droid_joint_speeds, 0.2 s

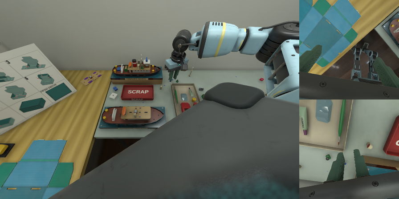R joints 125 67 -109 103 -89 79 -136, 480 -401 103, 0 0 -100, 15 99 0, 21. L joints 12 137 36 107 137 -89 37, 399 297 402, 0 0 -100, 0 -100 0, 110. Torso joints 417. Base. Head -32 54. Camera 169 -39 514, 49 -31 -81, -54 -84 0

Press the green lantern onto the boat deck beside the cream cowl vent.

[-0.20, 0.06, 0.01, -0.80, 0.09, -0.13, -1.18, 0.81, -0.02, 0.00, -0.01, 0.00, -0.01, 0.01, 0.00, 0.00, 0.004, 0.000, 0.000, 0.00, 0.00, 0.00]
